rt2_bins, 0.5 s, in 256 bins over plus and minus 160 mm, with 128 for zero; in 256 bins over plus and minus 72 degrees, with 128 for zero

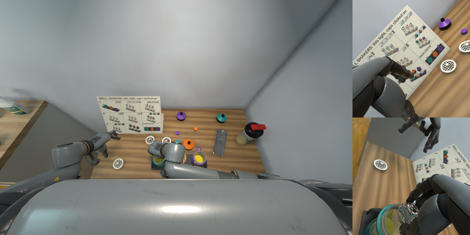R 289 103 990, 1 0 -100, 50 87 1, 34, tips 16 22 124, 26 75 125, 6 70 124, -13 41 61. L 327 352 1024, 0 1 -100, -96 27 1, 94, tips 17 10 123, 28 -99 126, 6 -103 124, -13 -40 67. Base. Head 0 58. Camera 119 1 1649, 53 0 -85, 0 -100 0

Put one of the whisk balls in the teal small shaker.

0 128 128 123 128 128 128 203 128 128 128 128 128 128 128 128 128 128 128 128 128 128 128 128 128 128 4 128 128 128 128 128 128 128 128 128 128 128 128 128 128 128 128 128
